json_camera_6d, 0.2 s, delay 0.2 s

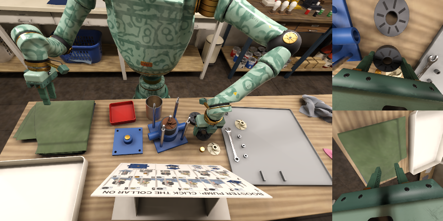R -450 -46 595, -15 82 56, 14 57 -81, 38. L 175 102 720, -7 57 82, 99 -4 12, 71. Base. Camera 660, 8 -59 -81
{"right": {"position": [-0.450, -0.046, 0.595], "rotation": [0.979, 0.040, 0.198, 0.140, 0.574, -0.806], "gripper": 0.038}, "left": {"position": [0.175, 0.102, 0.720], "rotation": [-0.099, -0.818, 0.567, 0.992, -0.038, 0.118], "gripper": 0.071}, "base": [0.000, 0.000, 0.000]}

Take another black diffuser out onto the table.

{"right": {"position": [-0.451, -0.046, 0.595], "rotation": [0.979, 0.039, 0.198, 0.140, 0.574, -0.807], "gripper": 0.038}, "left": {"position": [0.172, 0.112, 0.734], "rotation": [-0.099, -0.813, 0.573, 0.992, -0.037, 0.119], "gripper": 0.092}, "base": [0.000, 0.000, 0.000]}
